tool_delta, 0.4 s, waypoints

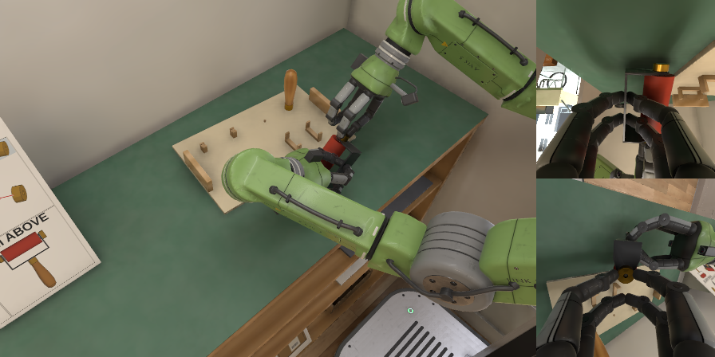R 152 598 583, -50 80 -33, -57 -59 -57, 18, tips 19 -16 146, 18 18 146, -18 4 141, -18 -6 142. L 147 650 507, 66 57 48, -58 -1 81, 0, tips 18 5 146, 18 -7 145, -18 -7 146, -18 5 146. Base. Camera 712, 1 80 60, 100 -1 0

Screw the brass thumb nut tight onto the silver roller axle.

R500497499500500520485t500515494i500478491m500491497r500509497 L500500500500500500500t500478487i501532479m501536474r501467477 B499500500
